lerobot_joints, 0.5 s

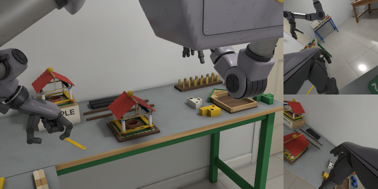R joints 14 -3 117 -3 -94 -1, 510 -258 316, 0 0 -100, 100 0 0, 96, tips 15 -12 123, 26 105 124, 5 106 125, -16 106 122, -40 102 103. L joints -25 62 124 88 -67 -69, 282 339 218, 0 0 -100, 0 100 0, 29, tips 16 -16 108, 24 -77 110, 5 -44 74, -11 -40 66, -27 -38 59. Torso joints 638. Base. Camera -478 366 628, 86 -34 -37, -39 -92 -5
{"right_j1.pos": 14.2, "right_j2.pos": -2.9, "right_j3.pos": 116.5, "right_j4.pos": -2.7, "right_j5.pos": -93.7, "right_j6.pos": -1.3, "right_grip.pos": 100, "right_thumb_x.pos": 15.0, "right_thumb_y.pos": -12.0, "right_thumb_z.pos": 123.1, "right_index_x.pos": 25.9, "right_index_y.pos": 105.4, "right_index_z.pos": 124.4, "right_middle_x.pos": 5.0, "right_middle_y.pos": 106.3, "right_middle_z.pos": 125.3, "right_ring_x.pos": -16.1, "right_ring_y.pos": 106.2, "right_ring_z.pos": 121.7, "right_little_x.pos": -39.7, "right_little_y.pos": 102.0, "right_little_z.pos": 103.2, "left_j1.pos": -25.2, "left_j2.pos": 62.1, "left_j3.pos": 124.1, "left_j4.pos": 88.3, "left_j5.pos": -66.8, "left_j6.pos": -69.2, "left_grip.pos": 30, "left_thumb_x.pos": 15.6, "left_thumb_y.pos": -16.5, "left_thumb_z.pos": 107.9, "left_index_x.pos": 23.6, "left_index_y.pos": -76.5, "left_index_z.pos": 109.9, "left_middle_x.pos": 5.0, "left_middle_y.pos": -43.5, "left_middle_z.pos": 74.0, "left_ring_x.pos": -11.3, "left_ring_y.pos": -40.2, "left_ring_z.pos": 66.0, "left_little_x.pos": -27.0, "left_little_y.pos": -37.6, "left_little_z.pos": 59.4, "t1.pos": 637.6, "forward.pos": 0.0, "left.pos": 0.0, "turn_left.pos": 0.0}

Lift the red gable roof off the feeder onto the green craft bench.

{"right_j1.pos": 14.4, "right_j2.pos": -2.8, "right_j3.pos": 116.5, "right_j4.pos": -2.6, "right_j5.pos": -93.8, "right_j6.pos": -1.2, "right_grip.pos": 100, "right_thumb_x.pos": 15.0, "right_thumb_y.pos": -12.0, "right_thumb_z.pos": 123.1, "right_index_x.pos": 25.9, "right_index_y.pos": 105.4, "right_index_z.pos": 124.4, "right_middle_x.pos": 5.0, "right_middle_y.pos": 106.3, "right_middle_z.pos": 125.3, "right_ring_x.pos": -16.1, "right_ring_y.pos": 106.2, "right_ring_z.pos": 121.8, "right_little_x.pos": -39.7, "right_little_y.pos": 102.0, "right_little_z.pos": 103.2, "left_j1.pos": -25.0, "left_j2.pos": 61.9, "left_j3.pos": 124.1, "left_j4.pos": 88.1, "left_j5.pos": -67.1, "left_j6.pos": -69.0, "left_grip.pos": 30, "left_thumb_x.pos": 15.7, "left_thumb_y.pos": -16.4, "left_thumb_z.pos": 107.9, "left_index_x.pos": 23.2, "left_index_y.pos": -75.9, "left_index_z.pos": 109.9, "left_middle_x.pos": 5.0, "left_middle_y.pos": -42.9, "left_middle_z.pos": 73.4, "left_ring_x.pos": -11.3, "left_ring_y.pos": -40.9, "left_ring_z.pos": 66.0, "left_little_x.pos": -27.0, "left_little_y.pos": -37.6, "left_little_z.pos": 58.8, "t1.pos": 637.6, "forward.pos": 62.6, "left.pos": -65.2, "turn_left.pos": 0.0}
